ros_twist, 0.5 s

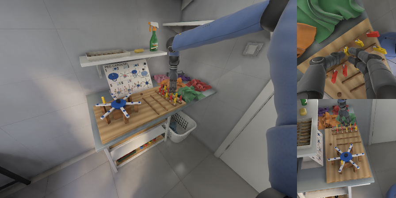R 826 -336 90, -7 -3 -100, -96 26 6, 8, tips 0 -16 176, 15 14 178, -15 14 178. Base. Head -10 35. Camera 143 -20 515, 80 -14 -58, -17 -99 0

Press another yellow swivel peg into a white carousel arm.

twist: {linear: {x: 0.000, y: 0.001, z: 0.001}, angular: {x: 0.00, y: 0.00, z: 0.00}}
gripper: {position: 0.001}
thumb: {thumb_x: 0.000, thumb_y: 0.004, thumb_z: 0.000}
index: {index_x: 0.000, index_y: -0.006, index_z: 0.000}
middle: {middle_x: 0.000, middle_y: -0.011, middle_z: 0.000}
cmd_vel: {linear: {x: 0.000, y: 0.000}, angular: {z: 0.000}}
head: {pan: 0.00, tilt: 0.00}
